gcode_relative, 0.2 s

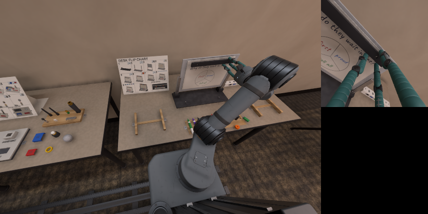R 609 -414 326, 100 0 -8, 8 0 100, 41. Base. Camera 14 156 734, 60 -11 -79, -17 -98 0

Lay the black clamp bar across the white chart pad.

G91 G1 X5.2 Y0.0 Z-0.2 A0.0 B0.0 C0.0 S32.3
